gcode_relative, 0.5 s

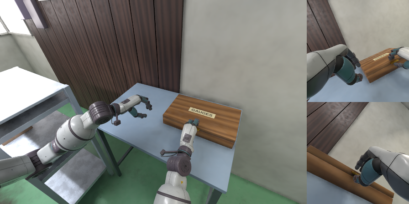R 850 -169 928, 86 0 -50, 50 0 86, 22, tips 21 37 153, 30 79 155, 6 80 154. L 758 74 1027, 50 -32 -81, -83 10 -55, 27, tips 21 -34 153, 30 -81 154, 6 -82 154. Base. Camera 289 -304 1554, 65 45 -61, 52 -85 -8

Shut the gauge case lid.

T1 G91 G1 X-0.1 Y-0.2 Z-5.0 A0.0 B0.0 C0.0 S20.1
T1 M100 (thumb) -0.4 -1.6 -0.3
T2 G91 G1 X0.0 Y0.0 Z0.0 A0.0 B0.0 C0.0 S26.7
